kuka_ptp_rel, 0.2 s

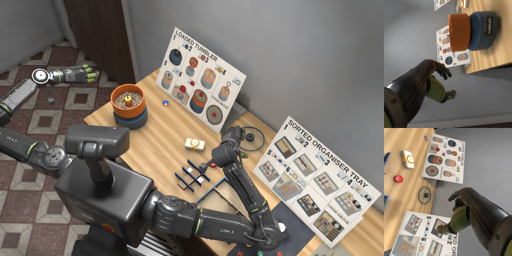R joints 57 74 -12 136 76 -94 -7, 387 -324 270, 45 -44 -78, 72 69 3, 52, tips 15 1 124, 15 93 125, 6 44 74, -10 40 66, -21 39 59. L joints 93 94 -94 100 151 -35 -125, 500 422 178, 85 -1 -53, -13 97 -22, 37, tips 15 -21 125, 24 -73 126, 6 -73 125, -10 -40 66, -21 -39 59. Torso joints 318. Base. Camera -410 -534 1522, 51 26 -82, 44 -90 -1

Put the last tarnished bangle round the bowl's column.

R: PTP_REL {A1 -10.03, A2 5.07, A3 8.83, A4 0.53, A5 1.88, A6 2.07, A7 2.15}
R: GRIP(51.7)
L: PTP_REL {A1 0.04, A2 0.04, A3 0.12, A4 0.06, A5 -0.19, A6 -0.05, A7 0.25}
